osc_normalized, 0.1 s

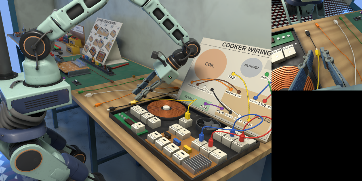R 363 -176 858, -53 47 -71, 30 88 36, 25. Base. Camera -195 -942 1257, 53 76 -38, 82 -58 0

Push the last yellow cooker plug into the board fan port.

[-0.001, 0.001, -0.002, 0.002, 0.002, -0.005, 0.64, 0.000, 0.000, 0.000]
